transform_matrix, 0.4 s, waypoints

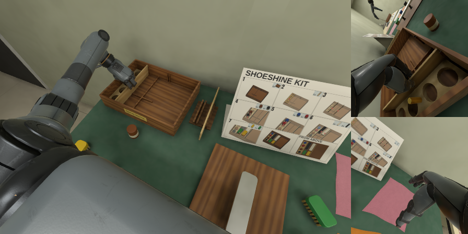R 461 -520 248, 0 0 -100, 100 0 0, 96, tips 17 -13 122, 29 106 123, 6 107 125, -18 107 121. L 518 512 70, 27 -1 -96, 3 100 0, 0, tips 17 -37 123, 24 -54 124, 6 -53 124, -14 -43 56. Base. Head 29 56. Camera 113 34 662, 49 27 -83, 48 -88 0
right matrix: 0.000 1.000 0.000 0.461 1.000 0.000 0.000 -0.520 0.000 0.000 -1.000 0.248; gripper: 0.096; thumb: 0.017 -0.013 0.122; index: 0.029 0.106 0.123; middle: 0.006 0.107 0.125; ring: -0.018 0.107 0.121
left matrix: -0.961 0.032 0.273 0.518 0.031 0.999 -0.008 0.512 -0.273 0.000 -0.962 0.070; gripper: 0.000; thumb: 0.017 -0.037 0.123; index: 0.024 -0.054 0.124; middle: 0.006 -0.053 0.124; ring: -0.014 -0.043 0.056
base: 0.000 0.000 0.000
head: 0.498 0.978

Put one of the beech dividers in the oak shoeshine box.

left matrix: -0.960 0.023 0.279 0.518 0.023 1.000 -0.003 0.512 -0.279 0.004 -0.960 0.065; thumb: 0.021 -0.065 0.110; index: 0.023 -0.038 0.117; middle: 0.006 -0.040 0.116; ring: -0.013 -0.043 0.056
